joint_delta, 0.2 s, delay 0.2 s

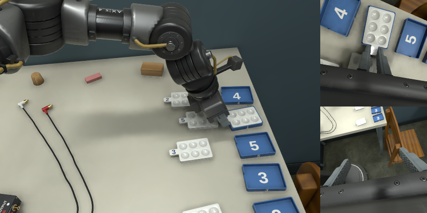R joints 96 32 -69 103 -65 20 -97, 522 -36 1160, 2 73 -68, 100 0 3, 110. L joints 74 77 -87 83 -53 -7 -79, 528 632 869, 41 4 -91, 12 -99 1, 14. Torso joints 729. Camera 384 170 1414, -1 69 -72, 100 -6 -7

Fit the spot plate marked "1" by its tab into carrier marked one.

L498501500501503499501522
